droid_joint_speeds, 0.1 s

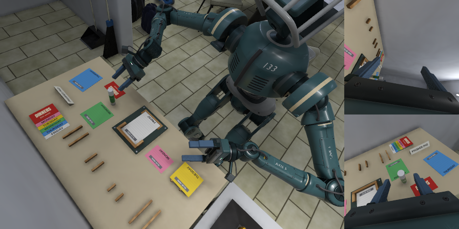R joints 58 67 -61 120 36 -69 -118, 539 -313 139, 75 -9 -65, -12 -99 1, 63. L joints 40 60 -58 130 -19 -30 -8, 502 123 208, 85 -53 1, -1 0 100, 110. Torso joints 340. Base. Camera 749 238 797, -40 -37 -84, -81 57 13

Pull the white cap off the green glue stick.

[-0.08, -0.08, -0.05, -0.12, -0.13, 0.09, 0.03, 0.50, 0.00, 0.00, 0.00, 0.00, 0.00, 0.00, 0.00, 0.00, 0.000, 0.000, 0.000, 0.00]
